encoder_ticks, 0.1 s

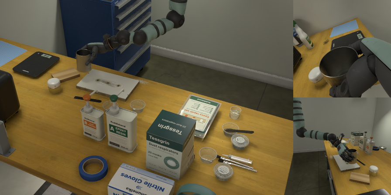R joints 24 -1 94 39 -30 67, 419 -348 129, 78 -27 -56, -34 -94 -2, 62, tips 15 10 124, 24 86 126, 5 89 125, -15 89 122, -35 81 109. Torso joints 491. Base. Camera 1684 597 1093, -72 -33 -61, -43 90 1
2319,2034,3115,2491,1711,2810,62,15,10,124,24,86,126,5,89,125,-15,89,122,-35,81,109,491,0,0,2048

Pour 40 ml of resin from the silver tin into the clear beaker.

2317,2033,3116,2493,1710,2810,47,18,54,112,23,69,125,5,67,122,-15,84,122,-35,81,109,491,6,-39,2048
